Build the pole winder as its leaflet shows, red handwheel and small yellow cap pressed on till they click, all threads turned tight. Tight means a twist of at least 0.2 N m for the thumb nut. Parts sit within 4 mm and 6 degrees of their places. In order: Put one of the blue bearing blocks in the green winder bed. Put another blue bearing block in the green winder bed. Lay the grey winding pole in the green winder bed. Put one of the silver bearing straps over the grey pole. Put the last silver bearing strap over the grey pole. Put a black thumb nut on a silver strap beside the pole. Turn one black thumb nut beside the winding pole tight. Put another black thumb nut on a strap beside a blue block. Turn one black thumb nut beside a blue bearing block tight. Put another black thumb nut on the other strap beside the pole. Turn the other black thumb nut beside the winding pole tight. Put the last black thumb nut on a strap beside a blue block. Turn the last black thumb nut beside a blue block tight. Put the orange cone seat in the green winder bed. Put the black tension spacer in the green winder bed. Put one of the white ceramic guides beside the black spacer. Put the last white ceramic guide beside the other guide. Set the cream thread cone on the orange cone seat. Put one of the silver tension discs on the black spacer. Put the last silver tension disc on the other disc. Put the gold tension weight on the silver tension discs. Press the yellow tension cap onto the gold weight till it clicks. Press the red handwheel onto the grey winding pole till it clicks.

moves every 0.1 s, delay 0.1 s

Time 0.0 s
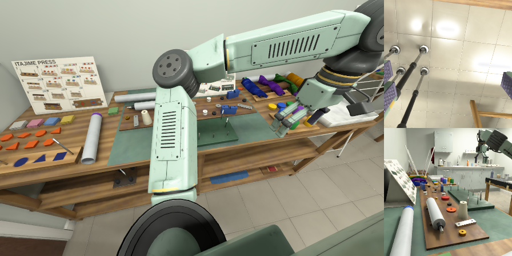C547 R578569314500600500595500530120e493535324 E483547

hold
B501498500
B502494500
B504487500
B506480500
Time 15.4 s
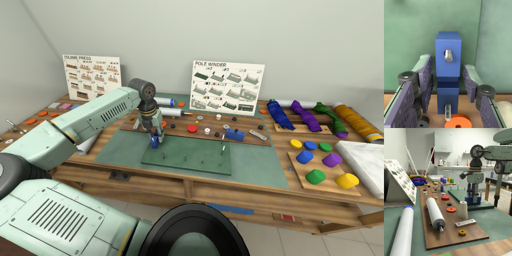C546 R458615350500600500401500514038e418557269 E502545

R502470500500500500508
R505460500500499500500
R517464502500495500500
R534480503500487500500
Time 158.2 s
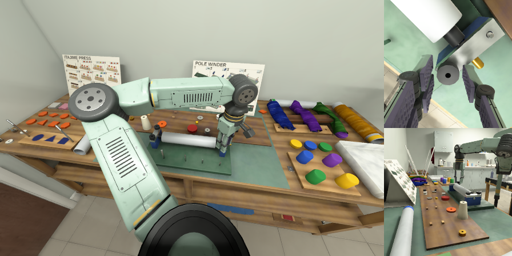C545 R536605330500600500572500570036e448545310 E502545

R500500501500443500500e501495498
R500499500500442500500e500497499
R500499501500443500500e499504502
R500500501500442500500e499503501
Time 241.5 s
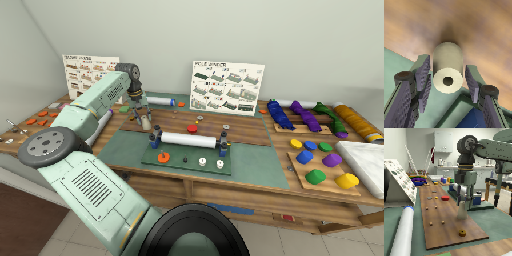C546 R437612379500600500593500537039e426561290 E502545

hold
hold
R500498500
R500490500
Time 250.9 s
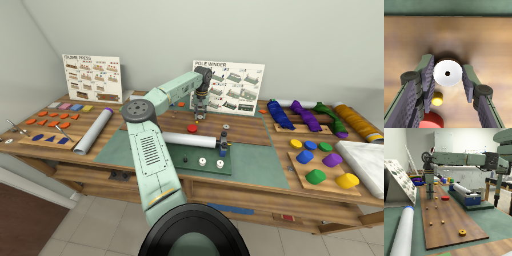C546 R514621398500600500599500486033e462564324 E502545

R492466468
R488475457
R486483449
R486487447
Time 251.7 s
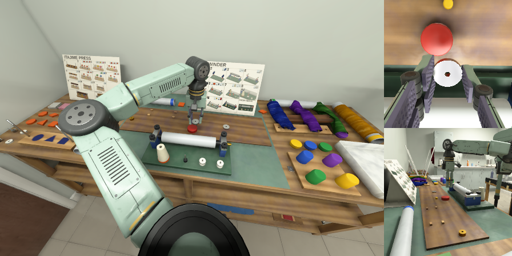C546 R505602364500600502599501486033e438553304 E502545

R486488447
R486488447
R487489449
R487489450
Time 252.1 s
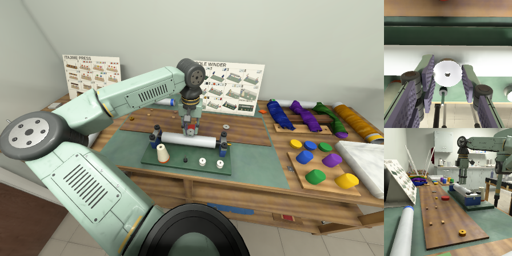C546 R500598342500600501599501486033e428550288 E502545

R489491457
R491493468
R496496482
R498498492
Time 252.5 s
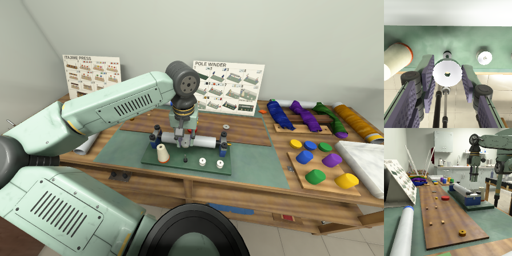C545 R495594324500600501599501486033e421550274 E502545

hold
hold
hold
R501510500
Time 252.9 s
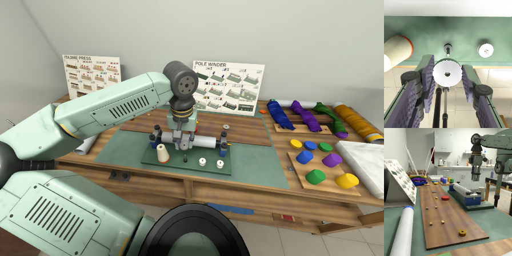C546 R494593322500600500599500486033e421550273 E502545

R501521500e498507500
R501527500e497510500
R500527501e497510500
R500523500
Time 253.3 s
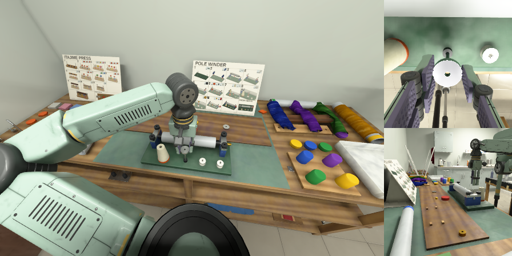C546 R495602322500600500599500486033e420552273 E502545

R500518500
R500513500
R500511500
R500514500
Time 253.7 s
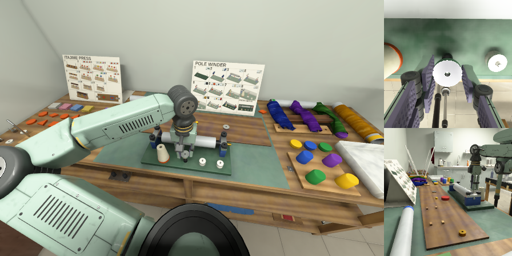C546 R495609322500600500599500486033e419556273 E502545

R500517500
R500518500
R500516500
R500510500
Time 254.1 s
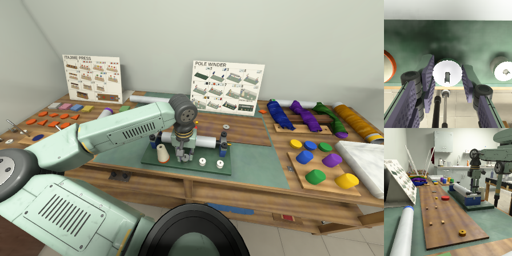C546 R495616322500600500599500486033e419559274 E502545

hold
R500501500
hold
R500501500500500500515
hold
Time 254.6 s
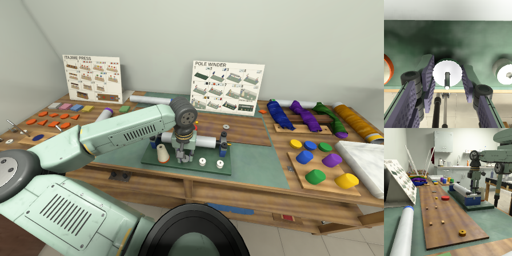C546 R495618322500600500599500486033e419560274 E502545

hold
hold
hold
hold
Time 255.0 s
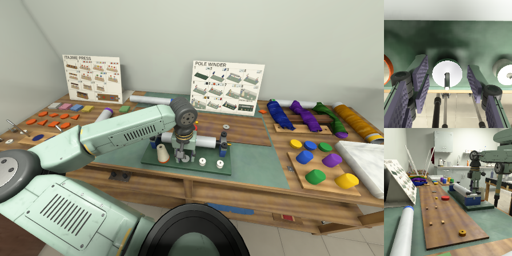C546 R495618322500600500599500486048e419560274 E502545

R500498500
R500490500
R500479500
R501465502
R505458505500500500506
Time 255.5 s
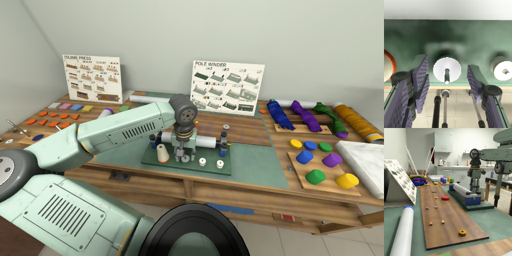C546 R495614322500600500599500486048e419559274 E502545

R516464515
R527474527
R534488534499500500500
R537497537
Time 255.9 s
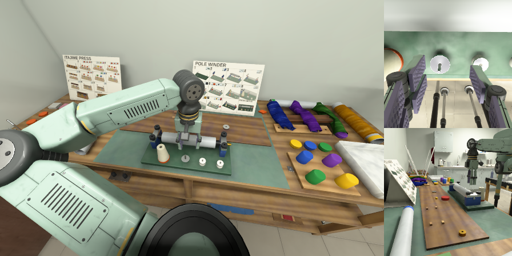C545 R501599328500600500599500486054e424550282 E502545

R537502537e532491542
R538503538
R538503538
R537503538
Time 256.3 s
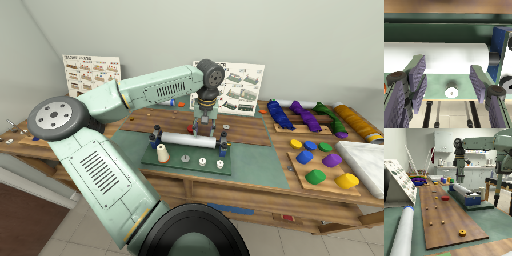C546 R516599344499600499599500486054e438546300 E502545

R538503538
R537503537
R538503538
R538505538
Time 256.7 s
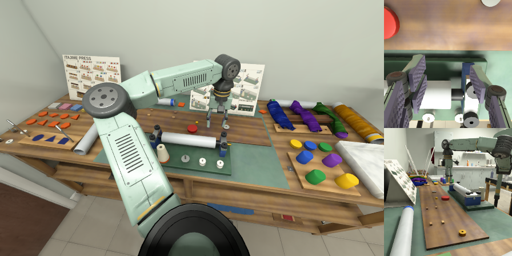C546 R532600359499600499599500486054e454547315 E502545

R536512537
R532521533
R525532526
R516538517
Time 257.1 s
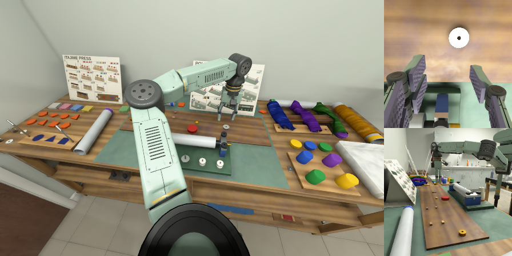C546 R545603373499600499599500486054e472551325 E502545

R508534509
R503525504
R500513501
hold
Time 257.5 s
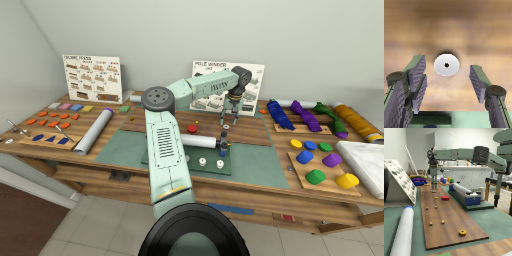C546 R551617379499600499599500486054e477557329 E502545

hold
hold
R499506498
R498512497
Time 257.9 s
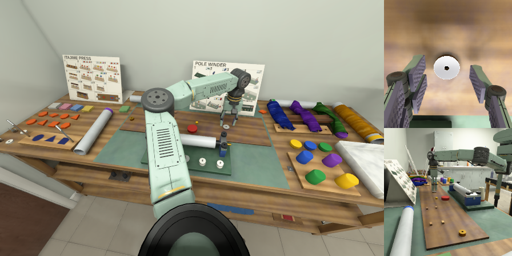C546 R551618379500600500599500486054e476558329 E502545

R498514498
R499512500
R499507500
hold
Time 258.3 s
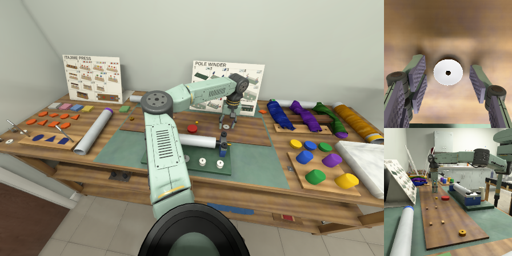C546 R550624378500600500599500486054e475560329 E502545

R500500500
hold
R501500500500500500460
R500500500500500500460
R500500500500500500460
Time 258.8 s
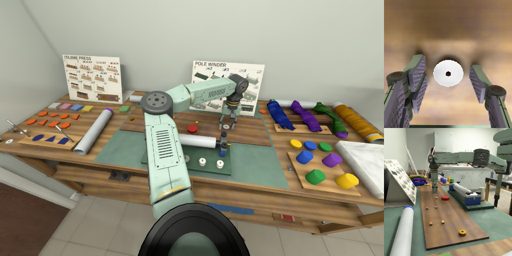C546 R550624378500600500599500486053e475560329 E502545

R500500500500500500460
R500500500500500500460
R500500500500500500466
hold
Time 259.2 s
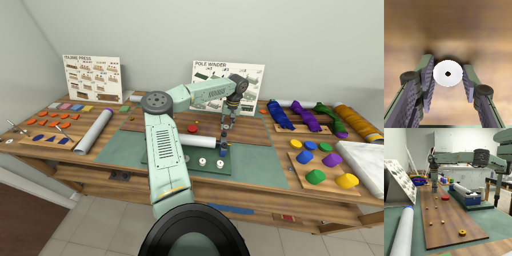C546 R550624378500600500599500486034e475561329 E502545

hold
R500498500
R499488499
R498476498
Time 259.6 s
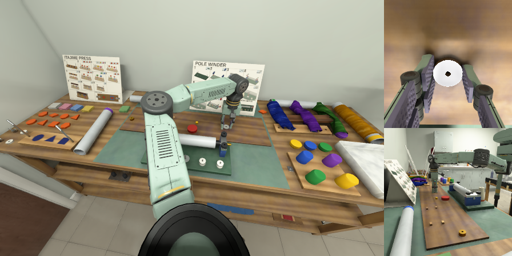C546 R550623378500600500599500486034e475560329 E502545

R492464492
R485458484
R474465474
R466475467
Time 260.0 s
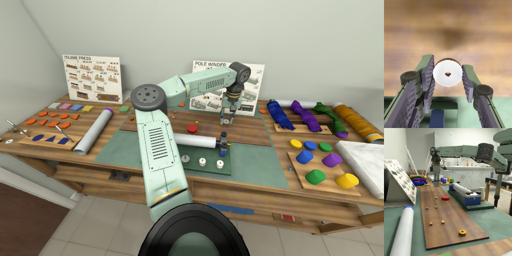C546 R546608374500600501599500486034e471554326 E502545

R462485463
R460489460e456489469
R459490459
R459491459
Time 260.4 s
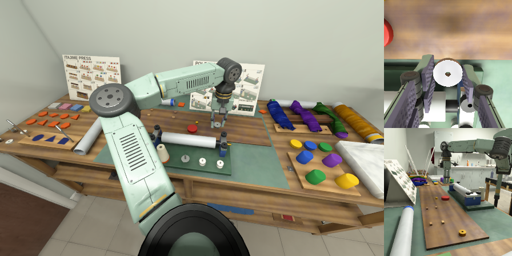C546 R532603360500600501599500486034e454548315 E502545

R460491460
R459491460
R459491460
R459492459
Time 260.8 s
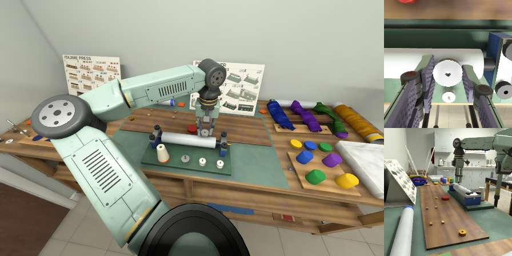C546 R516599344500600501599500486034e437546299 E502545

R461492461
R464492464
R471494472e481504462
R481496481
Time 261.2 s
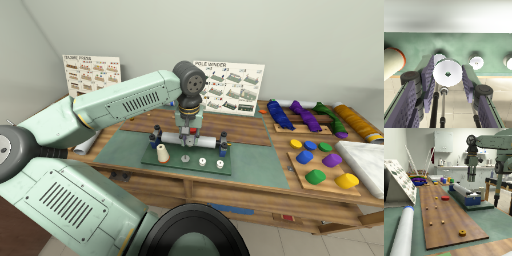C546 R498595326500600501599500486034e424549280 E502545

R490498490
hold
hold
hold
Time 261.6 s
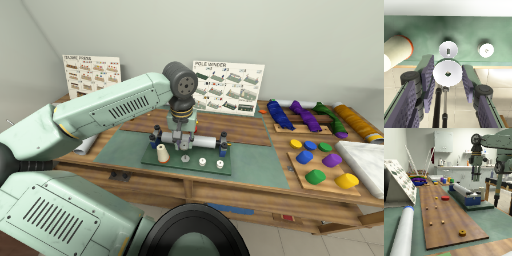C546 R494594322500600500599500486034e421549272 E502545

R500509500
R500518500
R501524500
R501526500
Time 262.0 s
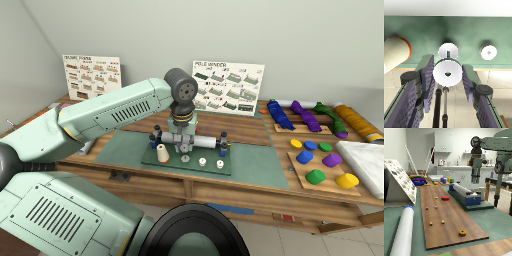C546 R494598322500600500599500486034e420551273 E502545

R500524500
R500518500
R500512500
R500510500
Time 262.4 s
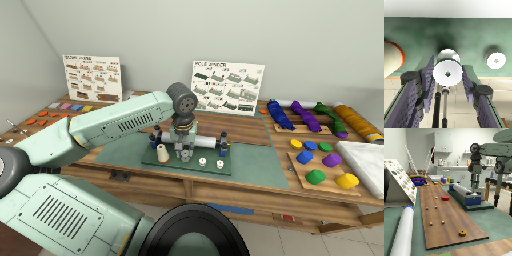C546 R495608322500600500599500486034e419556273 E502545

R500511500
R500514500
R500515500
R500514500
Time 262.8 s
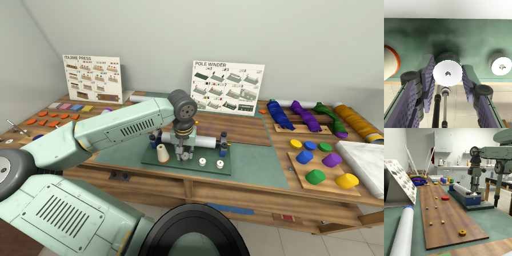C546 R494613322500600500599500486034e419558274 E502545

R500509500
hold
hold
R500501500500500500514
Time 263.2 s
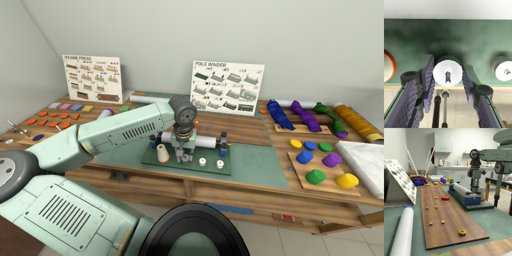C546 R494616322500600500599500486034e419560274 E502545

hold
hold
hold
hold
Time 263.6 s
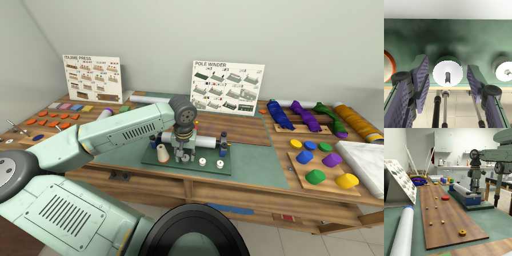C546 R495616322500600500599500486048e418560274 E502545

hold
R500494500
R500483500
R500471500e503483497
R500461500
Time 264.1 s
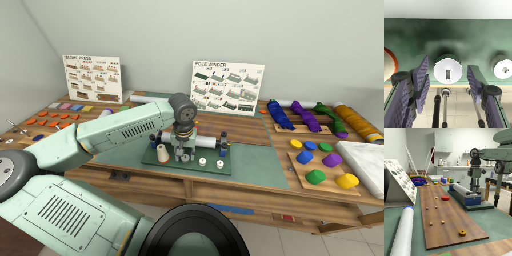C546 R494613322500600500599500486048e419559273 E502545

R500461500
R500470500
R500482500
R500492500
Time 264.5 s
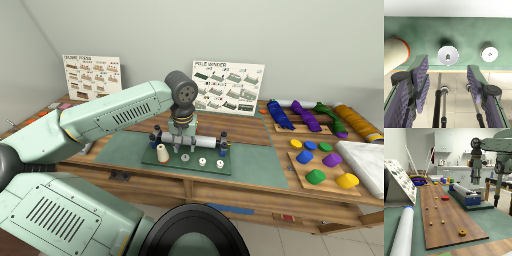C546 R494599322500600500599500486048e420551272 E502545

hold
hold
hold
B501502500
B503509500
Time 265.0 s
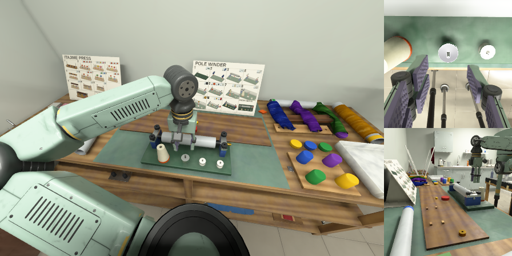C546 R494596322500600500599500486048e421550273 E502545

B505519500
B507528500
B509533501
B509534501
